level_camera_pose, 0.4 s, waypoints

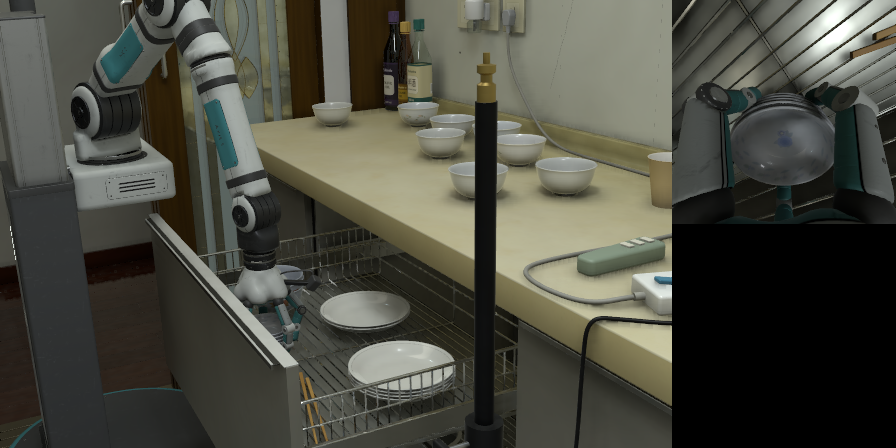R -162 663 1429, 0 100 0, -91 0 -42, 89, tips 0 -54 146, 49 -16 146, 30 42 147, -31 42 146, -50 -16 147. Base. Camera 695, -1 30 96, 100 5 0
R460666607500600500409500458089t500500500i500500500m500500500r500500500l500500500 B500500500

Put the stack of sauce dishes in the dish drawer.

R460668607500600500409500458074t500512498i482506496m488485496r511483496l519505496
